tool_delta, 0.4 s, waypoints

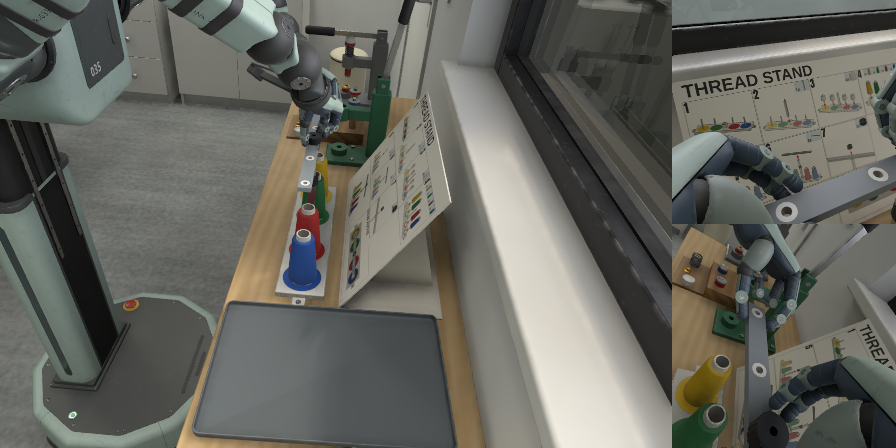R -13 424 788, -14 98 12, 61 0 79, 36, tips 12 16 104, 20 64 105, 5 64 105, -9 34 54. L -6 438 920, -5 70 -71, -100 0 7, 22, tips 12 -22 104, 20 -57 105, 6 -56 105, -8 -34 55. Base. Camera 1430, 4 62 78, 100 -7 0

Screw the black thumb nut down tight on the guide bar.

R499501500515500417472t501510501i500489501m500492501r500500501 L499500500500500500501t500500500i500500500r500500500 B500500500
